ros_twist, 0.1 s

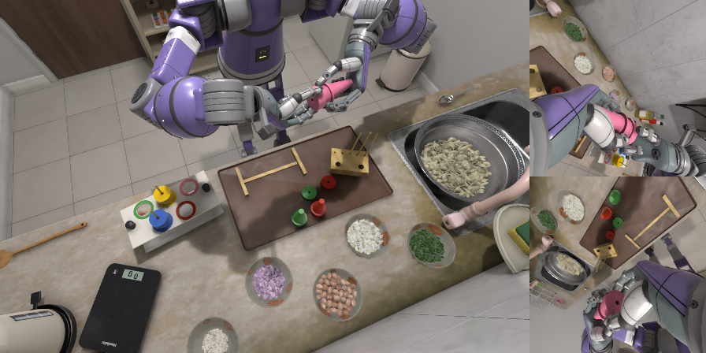R 466 -29 398, -17 98 0, -13 -2 -99, 47, tips 17 15 125, 25 76 125, 5 77 125, -10 43 56. L 460 3 400, 18 -98 -7, -72 -18 67, 32, tips 16 -23 124, 24 -70 125, 7 -71 125, -10 -43 56. Base. Camera 814 -256 855, -42 13 -90, 34 94 -2

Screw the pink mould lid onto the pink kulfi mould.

right_twist: {linear: {x: 0.000, y: 0.000, z: 0.000}, angular: {x: 0.00, y: 0.00, z: 0.00}}
right_gripper: {position: 0.058}
right_thumb: {thumb_x: -0.004, thumb_y: -0.042, thumb_z: -0.005}
right_index: {index_x: -0.006, index_y: 0.042, index_z: 0.000}
right_middle: {middle_x: 0.006, middle_y: 0.046, middle_z: 0.000}
right_ring: {ring_x: 0.000, ring_y: -0.008, ring_z: 0.032}
left_twist: {linear: {x: 0.000, y: 0.000, z: 0.000}, angular: {x: 0.00, y: 0.00, z: 0.00}}
left_gripper: {position: 0.017}
left_thumb: {thumb_x: 0.000, thumb_y: 0.000, thumb_z: 0.000}
left_index: {index_x: 0.000, index_y: 0.000, index_z: 0.000}
left_middle: {middle_x: 0.000, middle_y: 0.000, middle_z: 0.000}
left_ring: {ring_x: 0.000, ring_y: 0.000, ring_z: 0.000}
cmd_vel: {linear: {x: 0.000, y: 0.000}, angular: {z: 0.00}}
